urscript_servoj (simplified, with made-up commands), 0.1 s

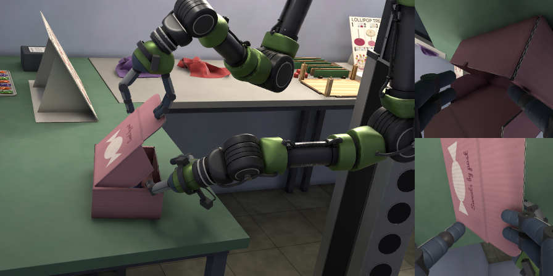R joints -37 17 107 -25 -85 -150, 530 48 242, 8 0 -100, -100 0 -8, 43, tips 0 -31 145, 12 29 147, -12 30 147. L joints 4 -17 103 35 -39 -135, 479 91 99, 34 -83 -43, 78 51 -36, 61, tips 0 37 145, 12 -41 146, -12 -41 147. Torso joints 689. Base. Camera 640 1152 650, -21 -90 -38, -98 18 13
right: servoj([-0.6420, 0.2891, 1.8645, -0.4414, -1.4911, -2.6162])
right: rq_move(168)
right: set_thumb([0.000, -0.031, 0.145])
right: set_index([0.012, 0.029, 0.147])
right: set_middle([-0.012, 0.030, 0.147])
left: servoj([0.0724, -0.2937, 1.8006, 0.6186, -0.6815, -2.3526])
left: rq_move(131)
left: set_thumb([0.000, 0.037, 0.145])
left: set_index([0.012, -0.041, 0.146])
left: set_middle([-0.012, -0.041, 0.147])
set_torso([0.689])
set_base([0.000, 0.000, 0.0000])

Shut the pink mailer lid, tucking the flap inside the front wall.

right: servoj([-0.6581, 0.2612, 1.8820, -0.4621, -1.4668, -2.5970])
right: rq_move(167)
right: set_middle([-0.012, 0.031, 0.147])
left: servoj([0.0728, -0.2873, 1.7776, 0.6228, -0.6832, -2.3584])
left: rq_move(119)
left: set_thumb([0.000, 0.043, 0.145])
set_base([0.000, 0.000, -0.0001])
